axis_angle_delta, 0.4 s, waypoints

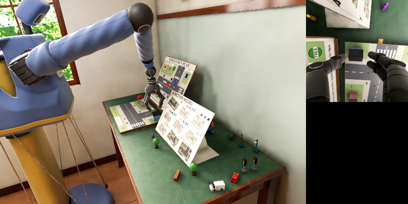R 711 -47 127, 1 -2 -100, -100 -7 -1, 60, tips 0 -42 176, 15 41 178, -15 41 178. Base. Camera 384 -1256 702, 23 89 -39, 95 -29 -10

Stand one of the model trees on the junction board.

position: -2.9 -8.0 4.7; rotation: -0.25 0.96 -0.13 0.3; gripper: 5.0; thumb: 0.0 0.6 0.0; index: 0.0 -0.6 0.0; middle: 0.0 -0.3 0.0
base: -0.1 0.0 0.0
